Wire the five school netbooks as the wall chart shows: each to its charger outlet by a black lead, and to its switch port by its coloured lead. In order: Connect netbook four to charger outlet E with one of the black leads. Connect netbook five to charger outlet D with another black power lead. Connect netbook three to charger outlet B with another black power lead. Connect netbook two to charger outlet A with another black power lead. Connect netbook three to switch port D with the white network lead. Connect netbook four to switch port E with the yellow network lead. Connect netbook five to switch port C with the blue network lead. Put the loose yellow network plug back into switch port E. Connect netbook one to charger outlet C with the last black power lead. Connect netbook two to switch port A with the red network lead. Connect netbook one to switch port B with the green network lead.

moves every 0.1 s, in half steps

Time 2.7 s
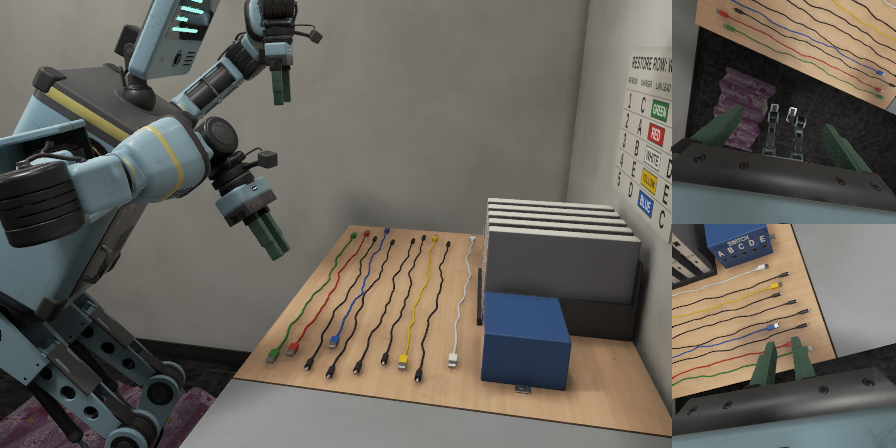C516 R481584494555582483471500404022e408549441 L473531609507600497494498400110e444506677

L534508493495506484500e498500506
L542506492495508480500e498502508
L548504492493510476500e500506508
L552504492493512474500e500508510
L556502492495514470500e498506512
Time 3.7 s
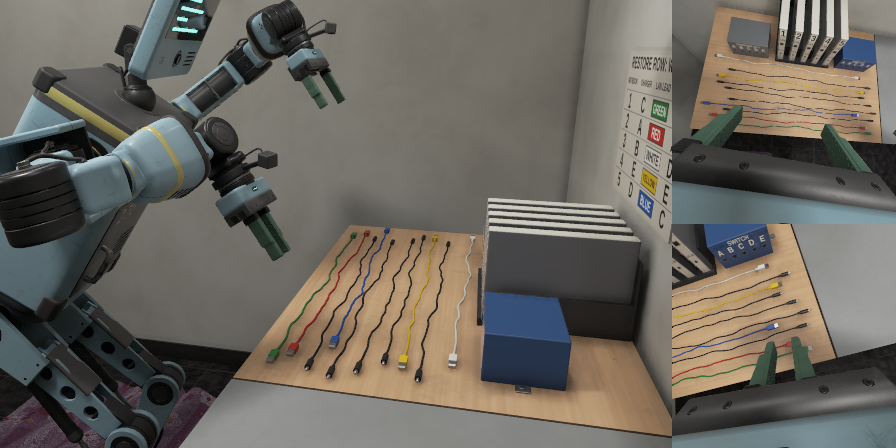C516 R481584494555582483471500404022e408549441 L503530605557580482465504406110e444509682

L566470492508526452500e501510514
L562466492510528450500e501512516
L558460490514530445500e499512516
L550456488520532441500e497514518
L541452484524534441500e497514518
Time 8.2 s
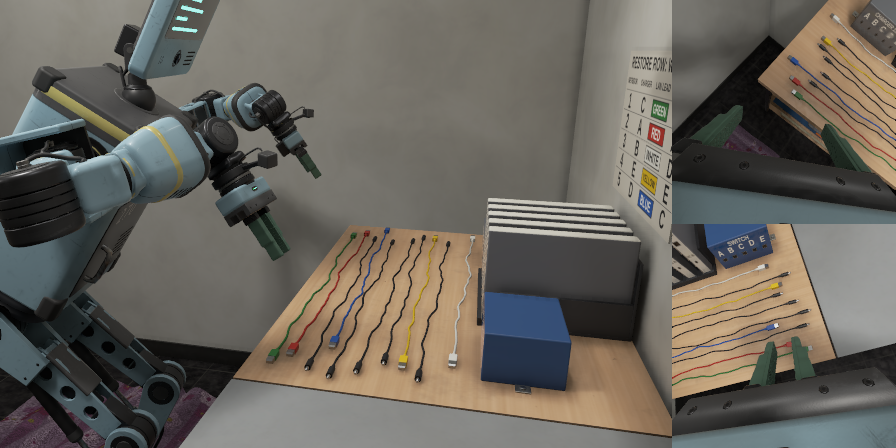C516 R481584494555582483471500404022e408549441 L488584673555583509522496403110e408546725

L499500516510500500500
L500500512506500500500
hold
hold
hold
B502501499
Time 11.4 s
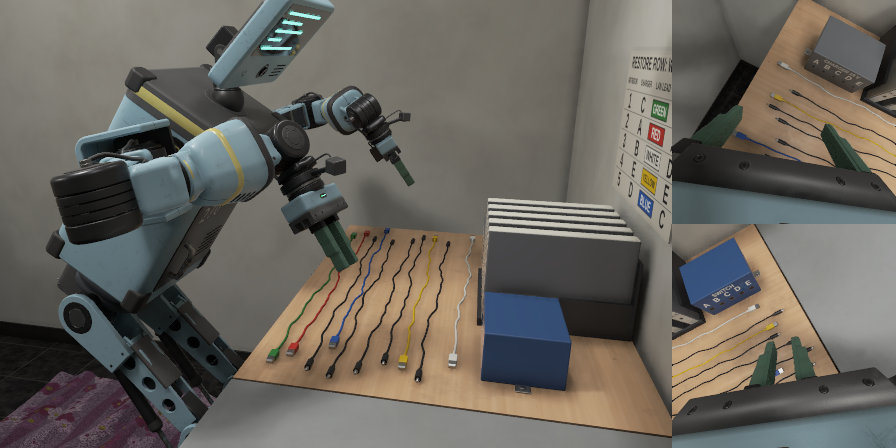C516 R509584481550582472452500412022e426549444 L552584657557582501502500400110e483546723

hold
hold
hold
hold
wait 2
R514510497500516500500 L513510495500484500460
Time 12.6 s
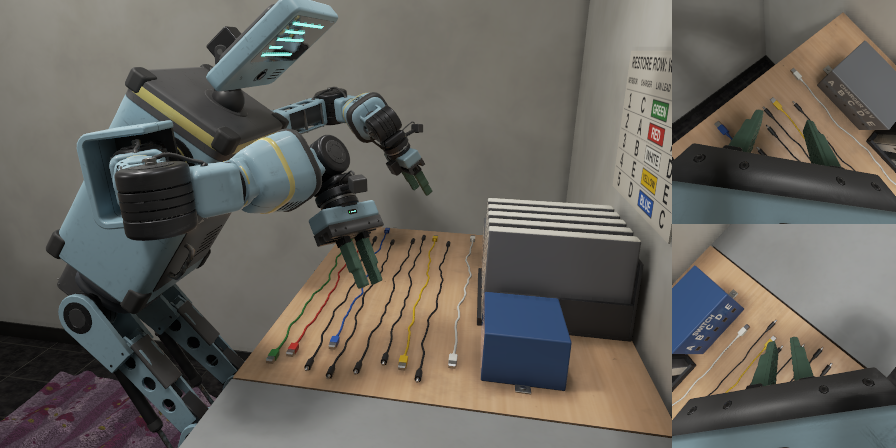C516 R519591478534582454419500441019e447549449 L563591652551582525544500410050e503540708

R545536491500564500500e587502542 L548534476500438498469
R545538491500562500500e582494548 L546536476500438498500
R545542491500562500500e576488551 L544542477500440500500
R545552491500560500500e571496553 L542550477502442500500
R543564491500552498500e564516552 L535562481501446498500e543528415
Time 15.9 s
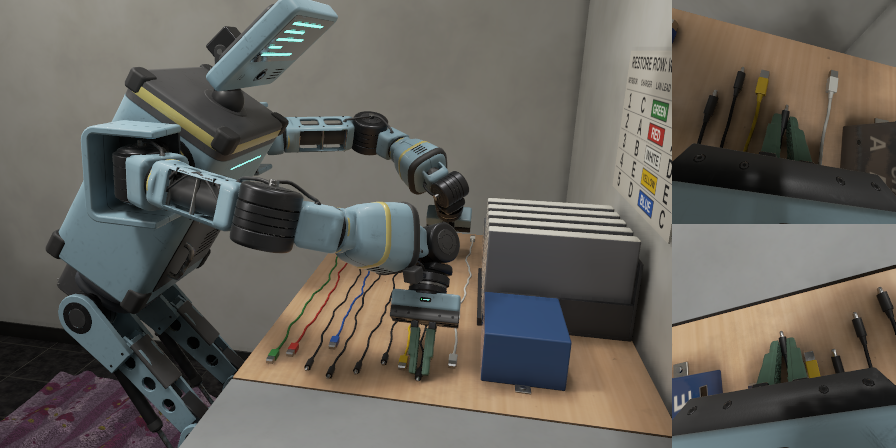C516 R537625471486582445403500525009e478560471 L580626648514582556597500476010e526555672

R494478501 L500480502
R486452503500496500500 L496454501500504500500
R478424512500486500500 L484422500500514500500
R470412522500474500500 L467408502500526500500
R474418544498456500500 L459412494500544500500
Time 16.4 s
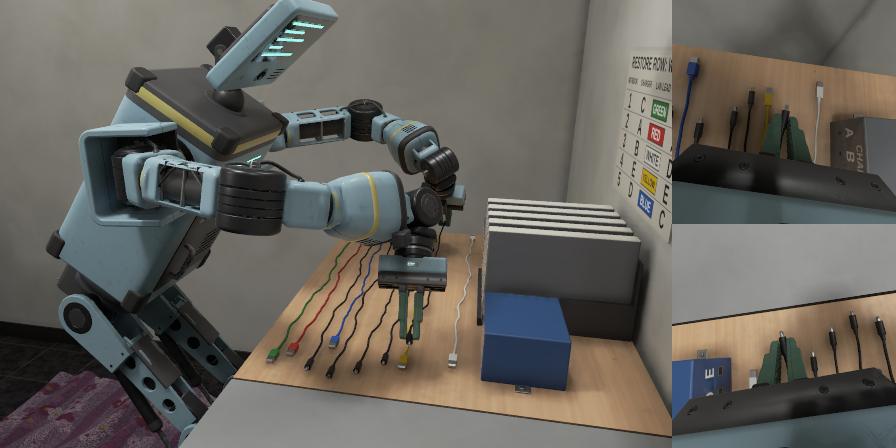C516 R533609474495582443401501510009e473553466 L576609648522582553593499462010e523547679

R479436567499440502500 L458434481500558502500
R490458583499432502500 L462456472500566502500
R497474589500430500500e496474499 L465474467500570502500e469478549
R503484596500430500500 L470488462500570500500e473486540
R507490603500430500500 L473494455500570500500
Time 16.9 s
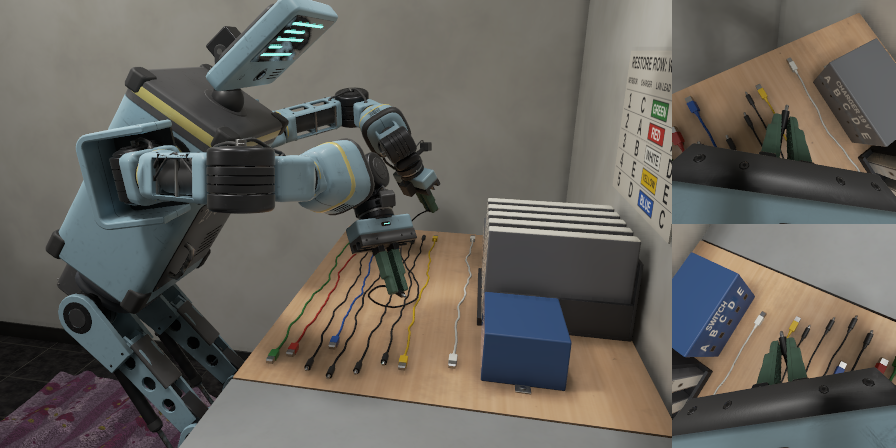C516 R531600498530581450414500449009e470545464 L566600639549582530552500415010e515540693

R520498613502430501500 L479504449500570502500
R534502619502432501500 L486510442500566500500
R548510620500440500500 L497522439500558500500
R555516616500448500500e549506556 L505530437498552500500
R563520612502456500500e551510564 L513536435498546500500e513508485
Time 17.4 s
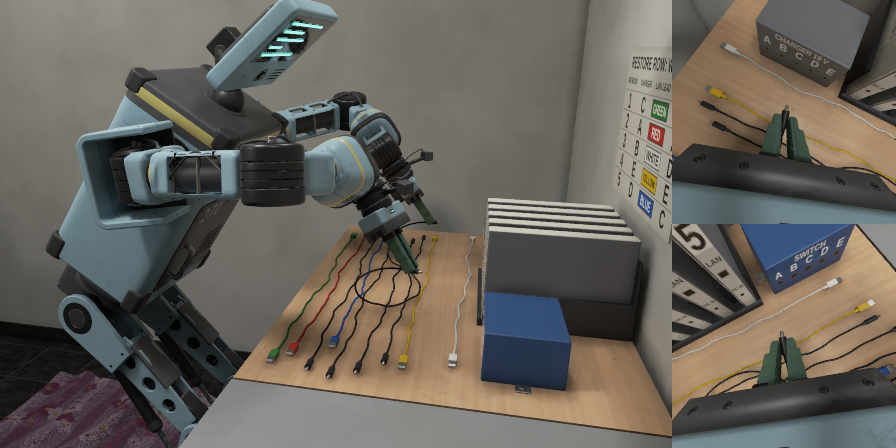C516 R543602530551582474455499411009e480545475 L564605623558582499499500400010e513542696

R567524605502460500500e546512563 L518538438500540500500
R572528583502468500500 L530542445500532500500
R574534556502476500500 L542544455498524500500
R572534524501486498500 L553540466498514500500
R565532496 L557532480500504500500
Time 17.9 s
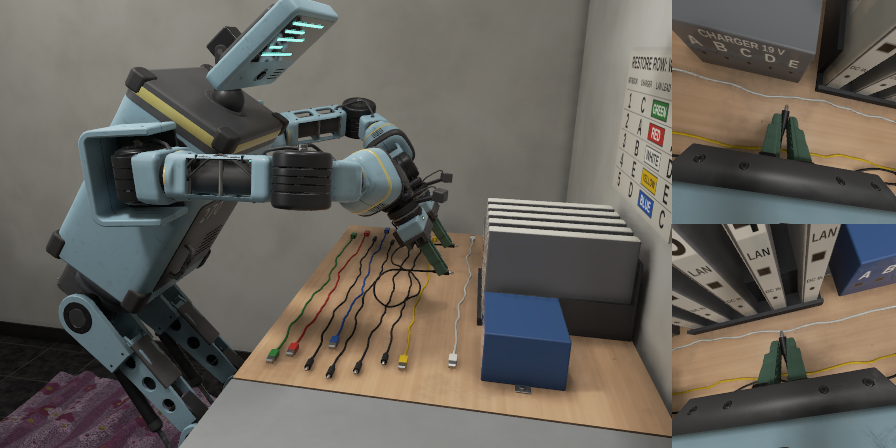C516 R562610546556582486477500403009e490550489 L575616611556582486476500403010e518546688

R556526486 L554522485
R546516485 L545514489
R526508489 L526508496
hold
hold
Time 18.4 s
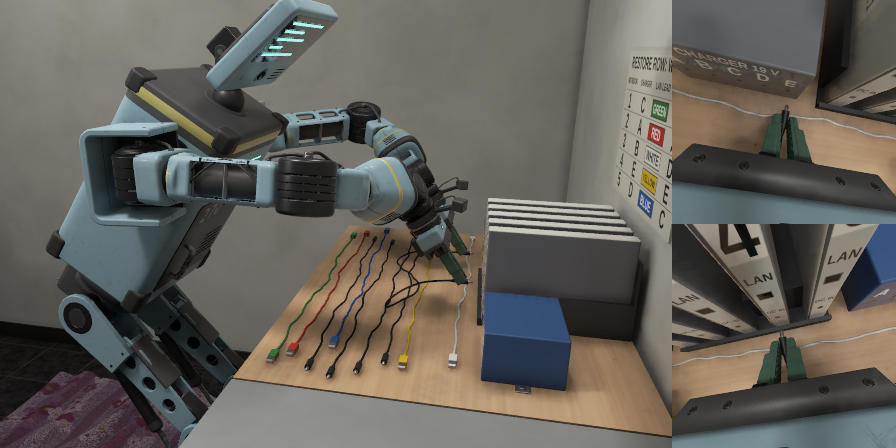C516 R569613543556582486476500403009e491554492 L582619609556582486476500403010e521549683

L500498500
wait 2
R500500500
hold
R502500500 L502500500
R512498499 L512500499
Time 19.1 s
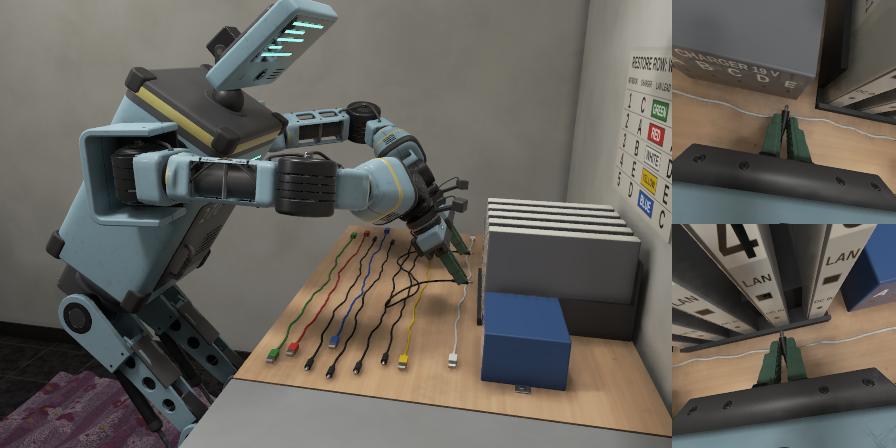C516 R570613543556582486476500403009e491554492 L583619609556582486476500403010e521549682

R520498499 L522500499498498500500
R520498499 L522500497
R516498498 L516500498
R514500497 L514500497
R512500497 L512500497
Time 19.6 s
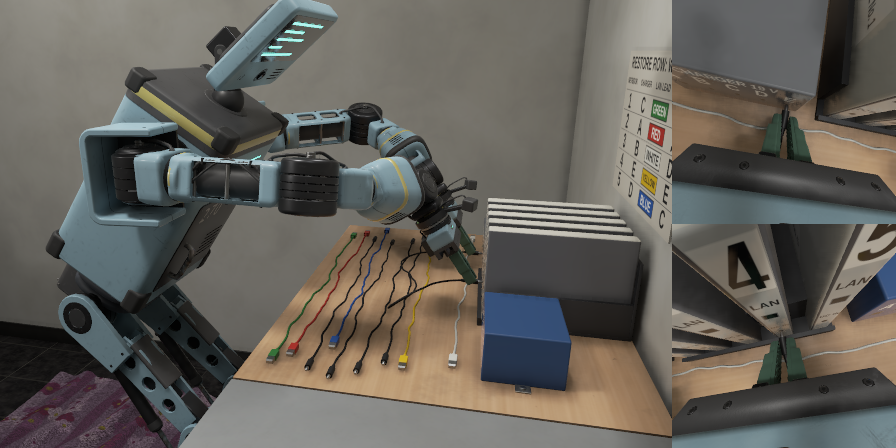C516 R574613542556582486476500403009e492554494 L588619608556582487477500403010e523549680

R508500498 L508500498
hold
hold
R510500498 L510500498e502496493
R517500496 L517500496e503492489
R521500495 L523500494e505496486
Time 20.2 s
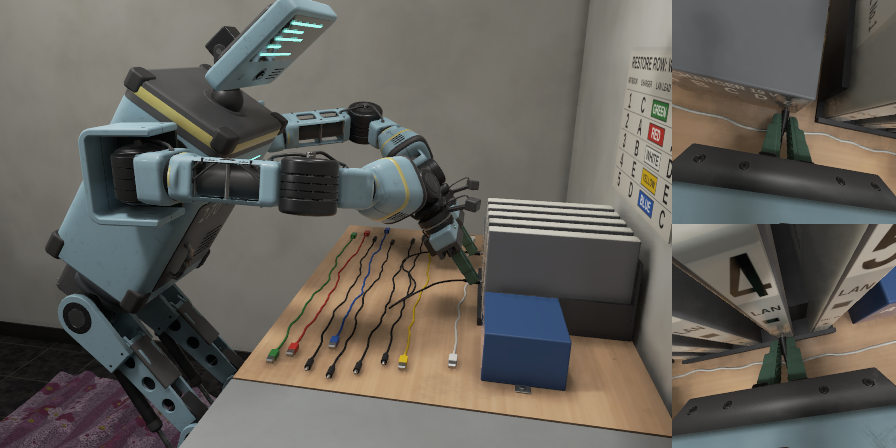C516 R575612542555582486476500403009e493554496 L589619608555582487477499403010e523549679

R525500494 L525500494e504504491
L523500492e502504493
hold
hold
hold
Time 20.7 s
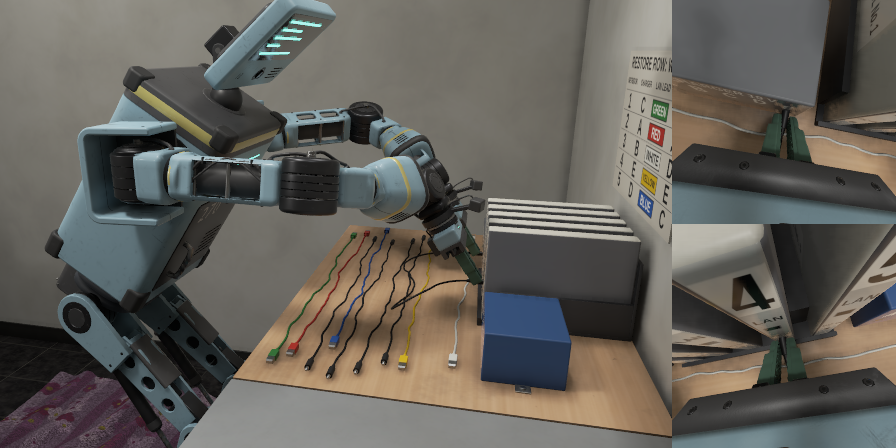C516 R577612542555583486476500403009e493554497 L590619608554583487477500403010e523549677

R506500499 L506498499
R498500500 L498498500
R496500501 L496498499
hold
hold
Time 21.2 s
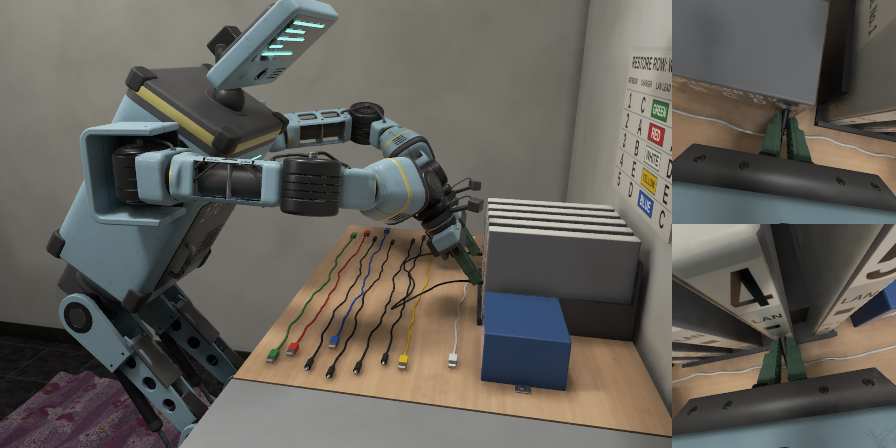C516 R577613542556582486476500403009e493554496 L590619608556582487477499403010e523549679

R498500500500500502510 L498498499500502500510
L498498499500502500509
hold
hold
hold
hold
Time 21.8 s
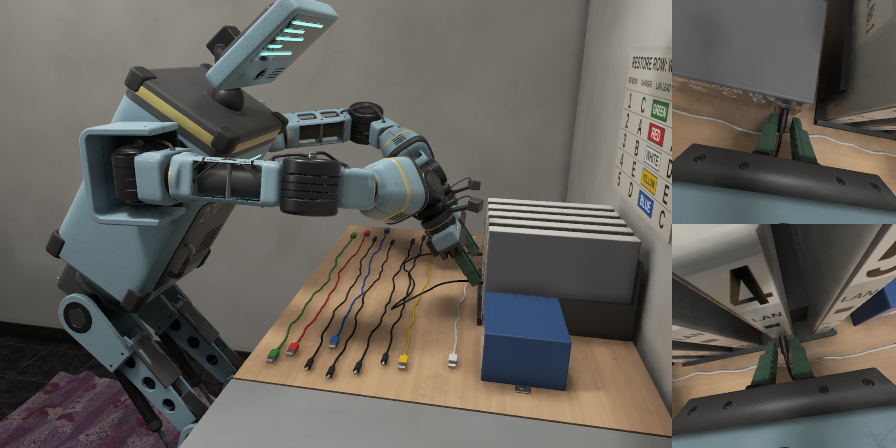C516 R576613542555582486476500403019e493554496 L589619608556582486476499403019e523549679

R482484500 L483484506500498500500
R459468502500502500500 L464470513500496500500
R435460495500510498500 L448462523500490498500
R418464483500518500500 L440466531500482500500
R410474462499530502500 L442470541500472500500
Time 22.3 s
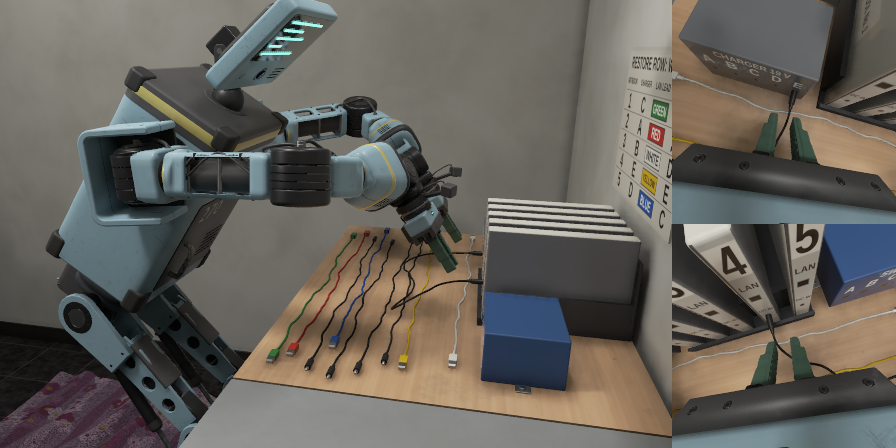C516 R561604540554582481467500406019e489549489 L578611613558581491486499401019e519545686

R411484441499540502500 L448478548500462502500
R417496422500550500500 L456488554500450502500e492488510
R424504408500560500500 L463496559502442500500e498490500
R428510398499566502500 L469500559502438500500e502494493
R433512395499566502500 L472504561500436502500
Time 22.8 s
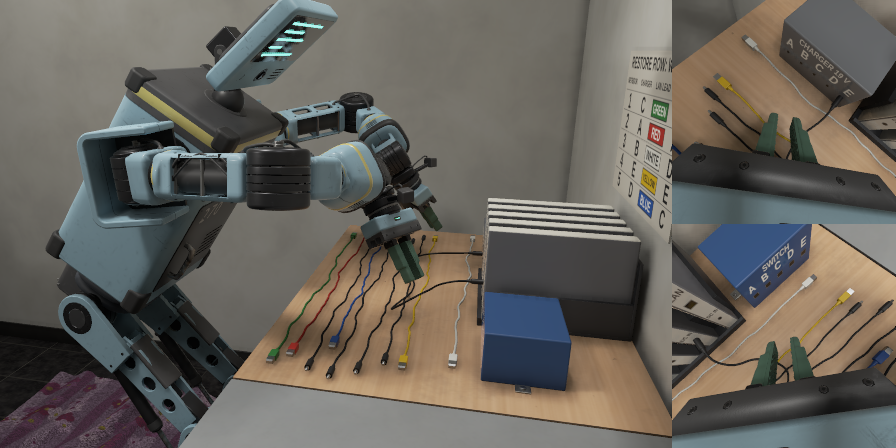C516 R540604518538582457425500434019e482547477 L567608628554582520535499406019e517543689

R432516393499568502500 L472504561500436502500
R432518393500568502500e463502458 L472504561502436501500
R433518395500568502500e462482462 L471506559502436501500
R434518401498566500500 L473510556500436500500
R440528414498564500500e468492471 L476522551500438500500
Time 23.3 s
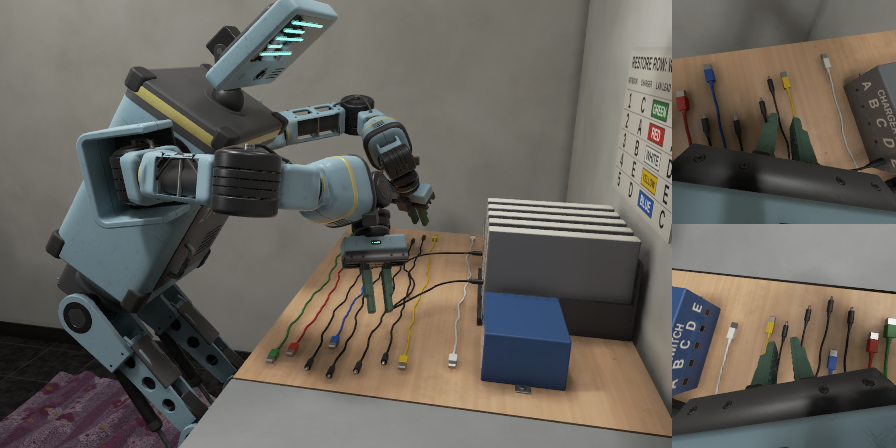C516 R522609490506582443401500490019e471547465 L559610644533582546582499443019e518544689

R449538428500562502500e476502479 L478532543500442500500
R465540449500550502500e486514487 L482538529502452501500
R475540467500538502500 L488538517502464501500
R488522486500520500500 L494522508500482500500
R495508497
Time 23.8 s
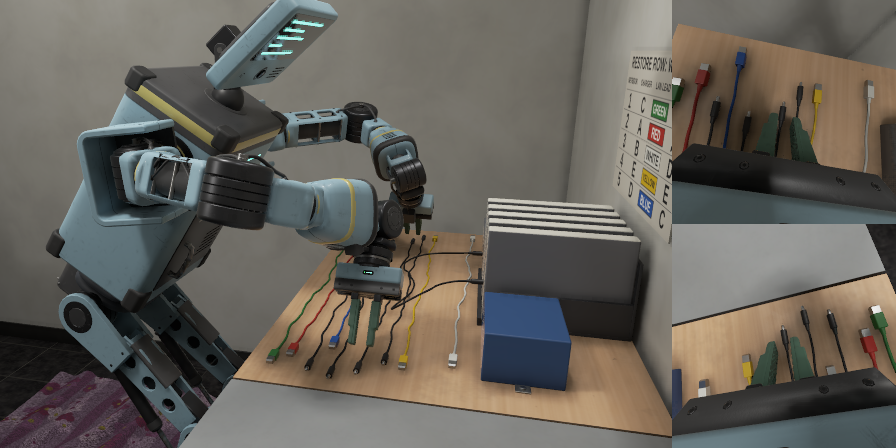C516 R514618480486582445403500524019e468549462 L556618650516582555596500472019e519549687

hold
L500500500500500500500
hold
hold
hold
R499518486500502500500 L503518514500496500500
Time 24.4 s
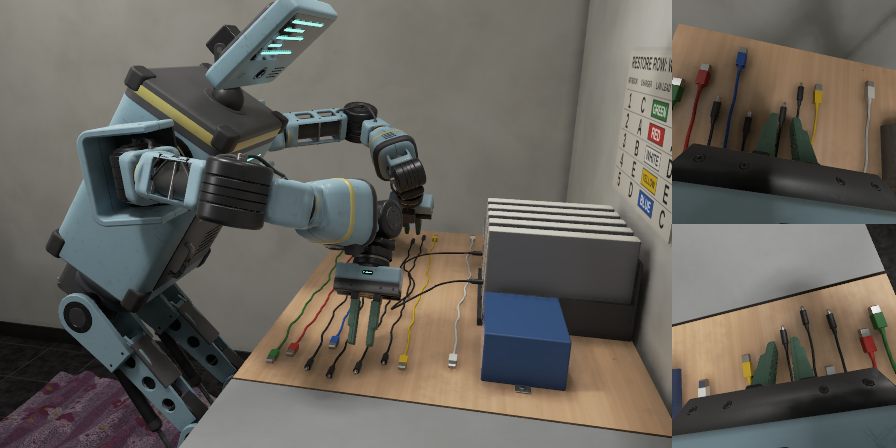C516 R514618480486582445403500524019e468549462 L556618650516582555596500472019e519549687

R496536474 L508534525500492500500
R497540480 L507540521500492500500
R498532492 L504532507
R500518498 L500520502
hold
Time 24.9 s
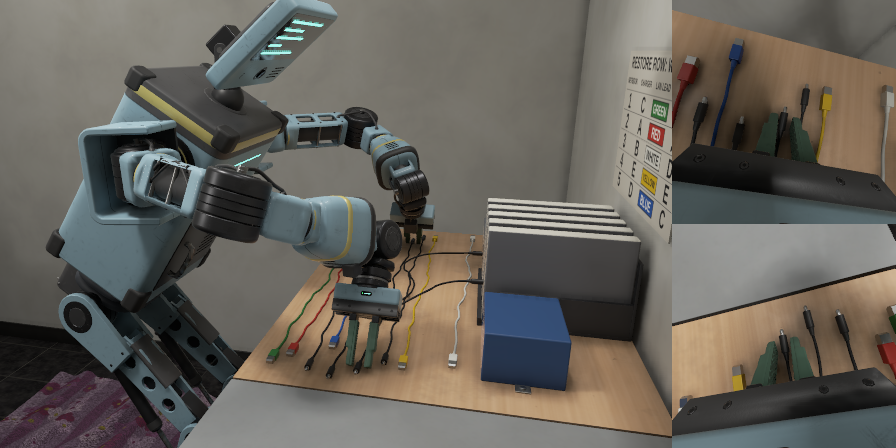C516 R514626477485582445403500525019e467553461 L557626654513582556597500477019e519553688

hold
R500502500500500500481 L500502500500500500481
hold
hold
hold
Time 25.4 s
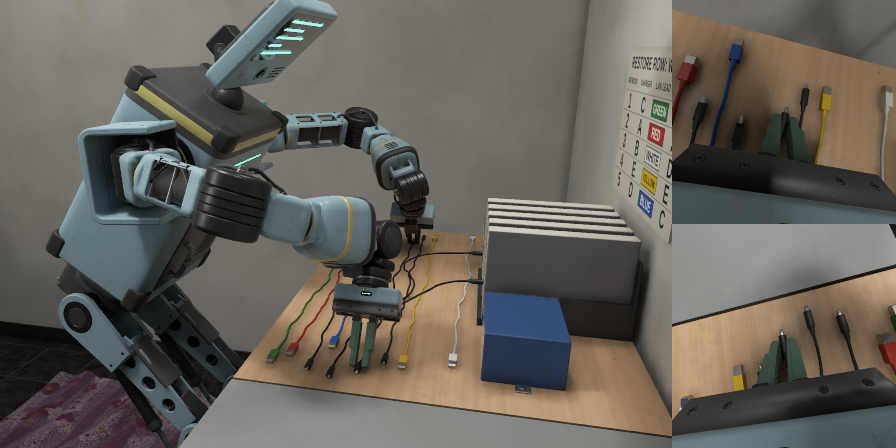C516 R514626476486582445403500525009e467553461 L557626654514582556597500477010e519553688

hold
hold
R496480501 L496480501
R488456503 L486458503
R462442512 L459444508
R431444519 L428444516
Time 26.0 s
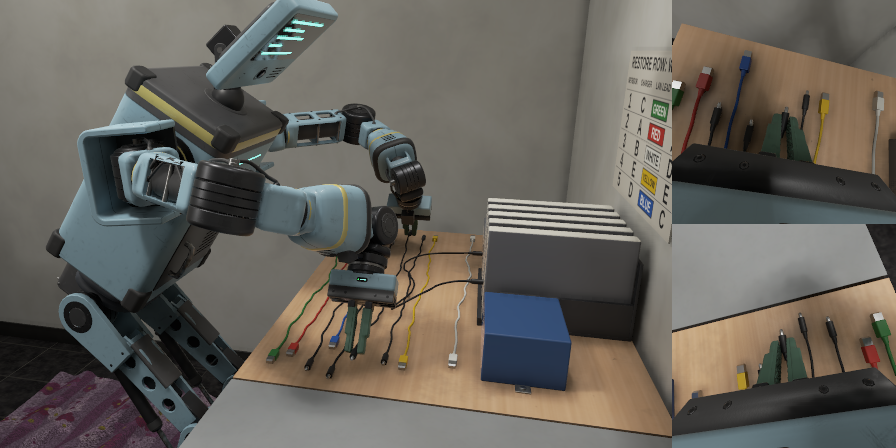C516 R510618478486582445403500525009e464550459 L553619654514582556597500477010e517550691

R407444525e475486483 L409442522e466458545
R398444529e460426487 L399440525e461450543
R397442532500496500500e461422491 L394440522500504502500e456468546
R408438537500490500500e463448493 L403440518500512502500e462488544
R445448543499474502500 L439446503502528501500
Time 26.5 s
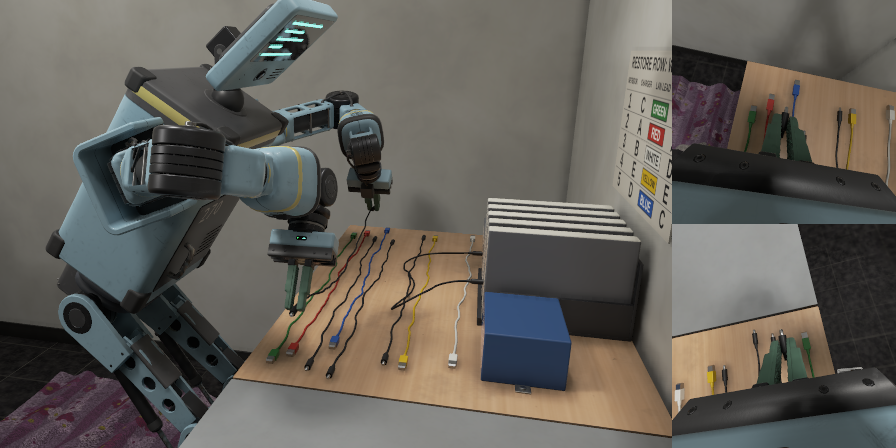C516 R485603486489582444402501521009e452537454 L527603660517582555596499472010e507542704

R489454546499456502500 L478452487502544501500
R534466547499442502500 L520464470502556501500
R567476547500434502500 L548476461500564500500
R584482547500432502500e529482524 L559482455500568500500
R591488550502432500500e521482519 L559488455500568500500
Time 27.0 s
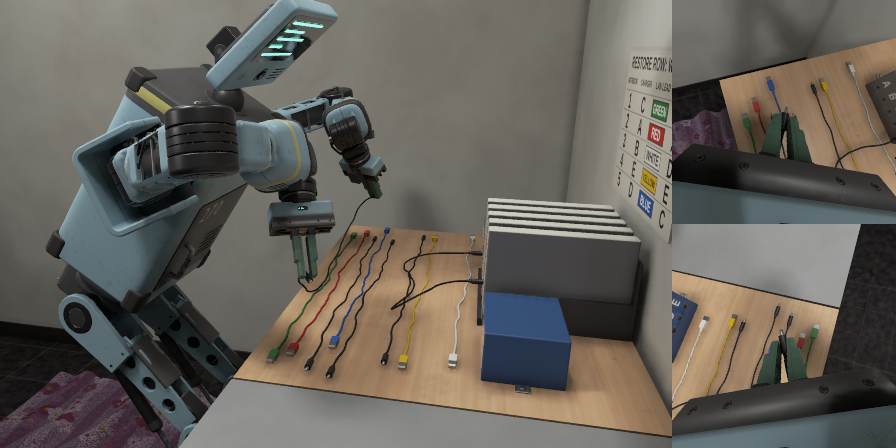C516 R495594499517582445405499468009e458531459 L532594652542582540569500428010e504540706

R598494554501430498500 L564498449500568500500
R606500561501432498500 L571508443498568500500e494504508
R608510564502436500500e538520521 L574520441498564500500e500508500
R607520566502442500500e543526524 L574530441498558500500e508510492
R605528567501450498500e547524532 L570542442498550500500
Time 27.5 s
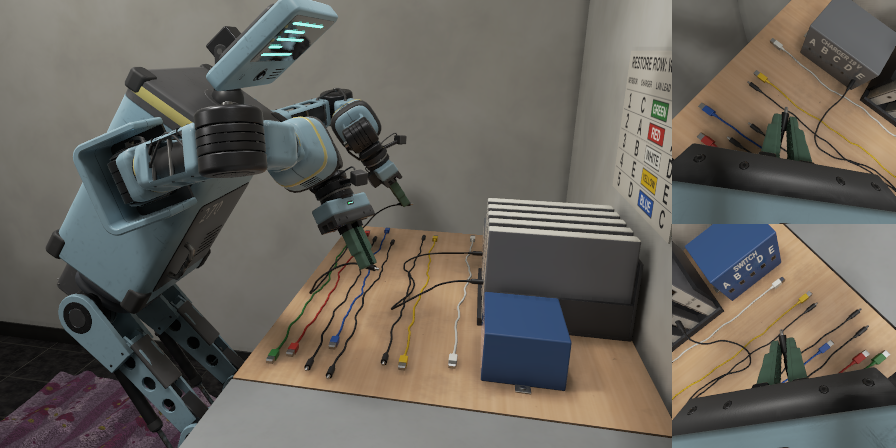C516 R522595515545582465439499421009e468532466 L551597637557582510516501401010e504541706

R604534569501454498500e548522536 L568550442498546499500
R601538566501458498500 L567554444498540499500
R597540560502462500500 L567554446500536500500
R589538542502470500500 L567550455500528500500
R584538525501480498500 L567548463498520500500
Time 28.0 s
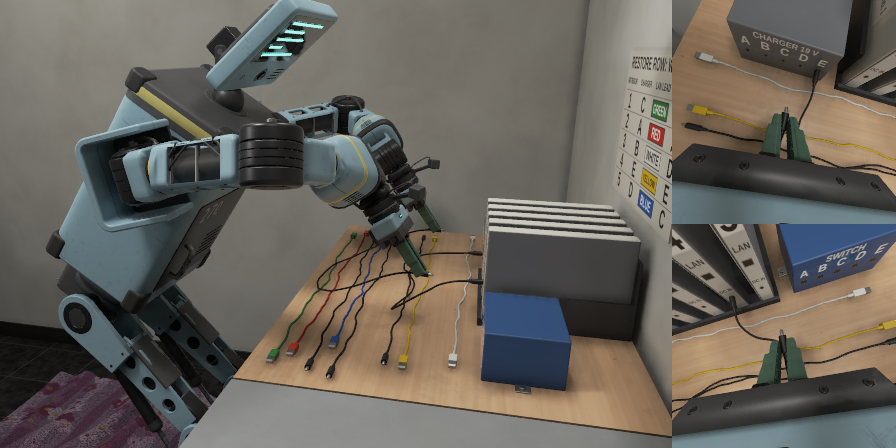C516 R548605531554582483472499404009e480540476 L569610623557582490481501402010e512546698

R574536507501490498500 L564540474498510500500
R562532493 L560534483e523510468
R554524485e506516509 L552526487e521506468
R542518488e512510516 L543516489500500498500e516508473
R525508494 L523506494e507502488
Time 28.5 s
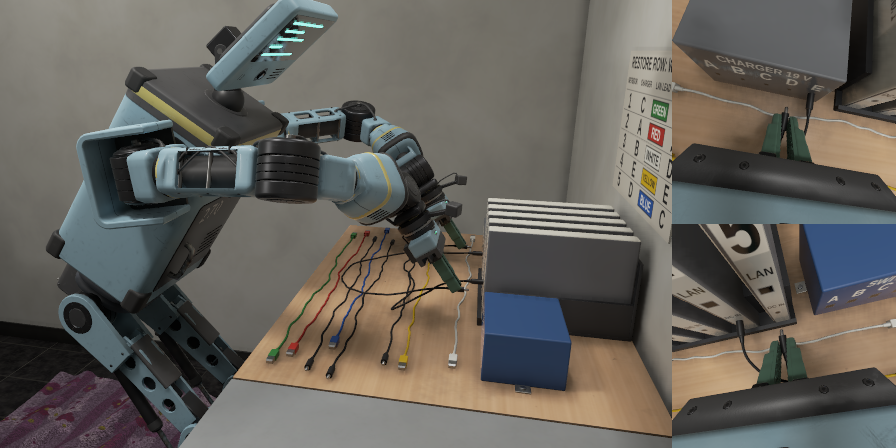C516 R565612529556582486476500403009e485545482 L584618617556581486476500403010e518549689

hold
L500498500
hold
hold
R511498495 L510500498
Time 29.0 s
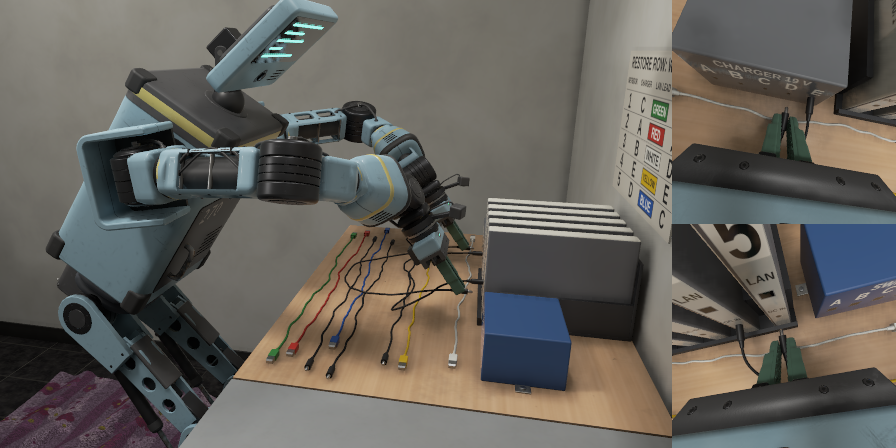C516 R566613529556582486476500403009e486546482 L585619617557581486476500403010e518549689

R521496493500498500500 L519500495498498500500
R521498495 L519500493
R516500496 L516500496
R514500497 L514500497
R512500497 L512500497
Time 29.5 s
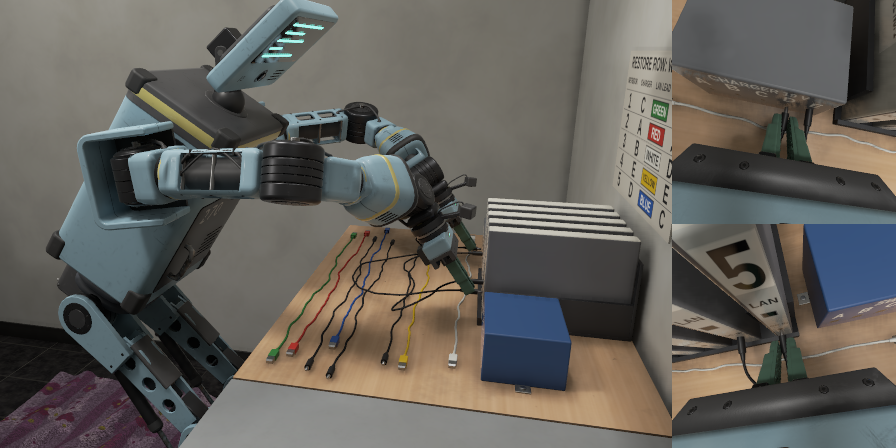C516 R570612528556582487477500403009e487547484 L590619616556581486477499403010e520550686

L508500498
hold
hold
hold
R510498498 L509498496
R517498496 L515498494
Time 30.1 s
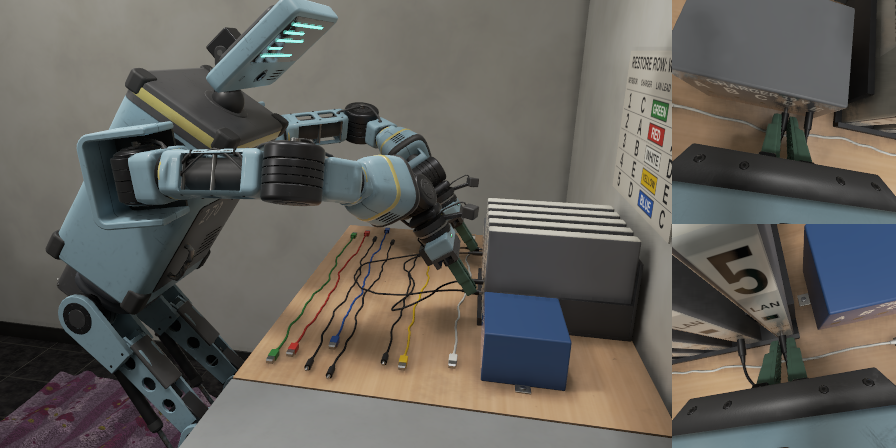C516 R571612528555582487477500403009e487547484 L591619616556582487477499403010e520550685

R523500494 L521498493
R525500494 L523498492
R523500494 L521498493
hold
R516498496499500496500
hold
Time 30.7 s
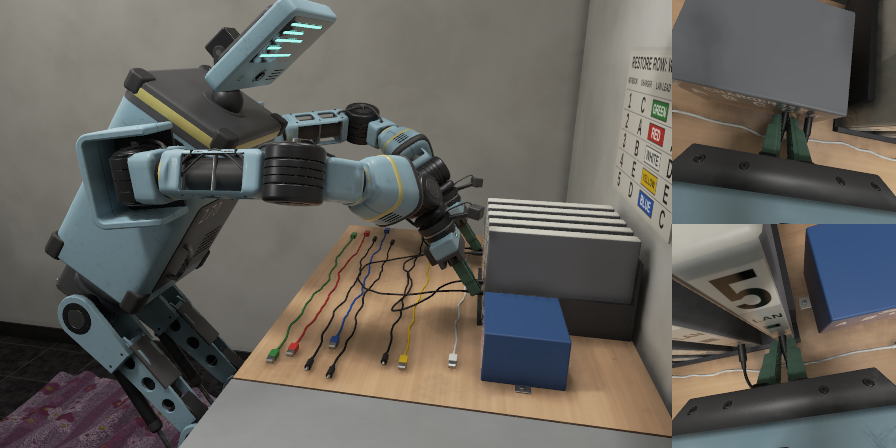C516 R573612527554583487477500403009e488548486 L592619616555582487477500403010e521550683

R514498497
R506498499 L505498497
R498498500 L498498499
L496498499
R498498500
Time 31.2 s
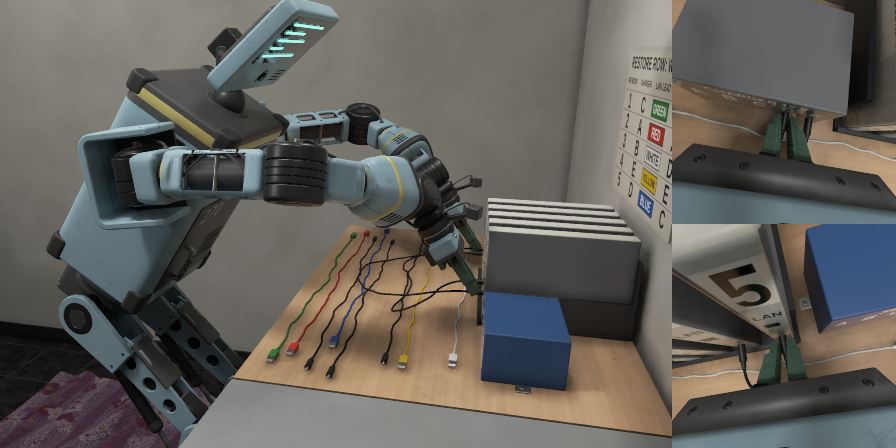C516 R573612527556582487477500403009e487547485 L592619616557581486477499403010e521550684

hold
hold
R498498500500500500510 L498498499500500500510
R498498500500500500509 L498498499500500500509
hold
hold
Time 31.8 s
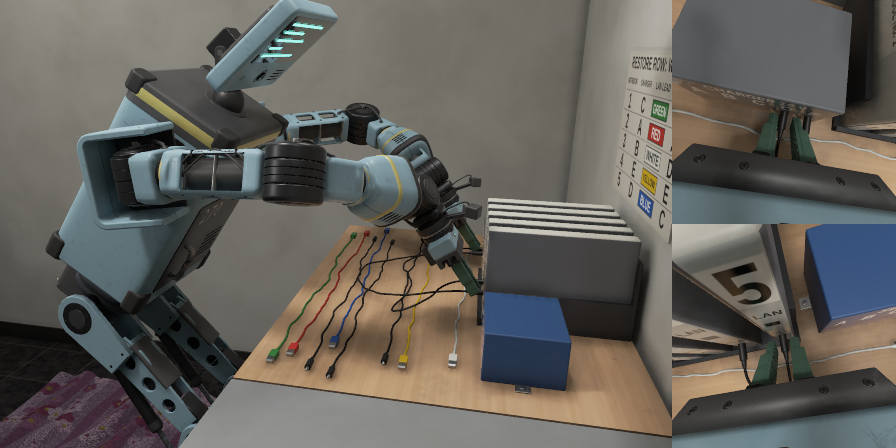C516 R573612527556582487477500403018e487547485 L592619616557581486477500403019e521550684

hold
hold
R482484502 L483484504
R462470503500504500500 L464470511500498500500
R435462497500510500500 L447462519500490500500
R418464485500518500500 L436464526500482502500
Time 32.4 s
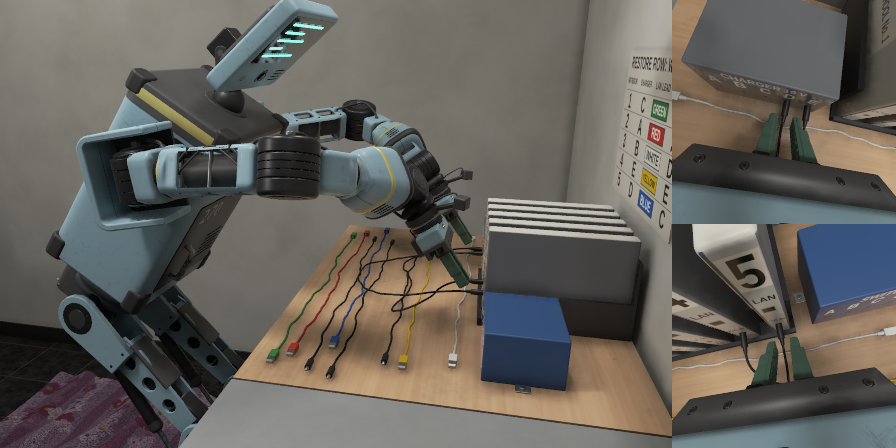C516 R565607528555582485473500404018e484543481 L585613618557581488480499402019e518547689

R410472469500530500500e467466465 L431470531500472502500e482480529
R406482453500540502500 L432480535500460500500e486480518
R408494436499552502500 L436490541500448500500
R411508421499560502500 L439496544502440501500
R415512414500564500500 L443498545502436501500
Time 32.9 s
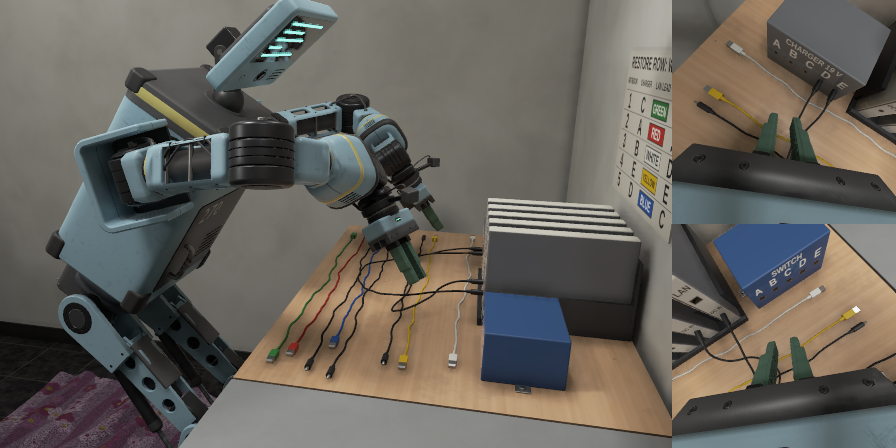C516 R540603514545582465438500421018e475538471 L568608628557582511520499402019e515544693

R418516409500566502500 L445504544500434500500
R418516411499568502500e470504470 L445506544500434500500
R418516411499568502500 L445506544502434501500
R419518413498568500500 L445506543500432502500
R420524417500568502500 L444510541500432502500e506504490
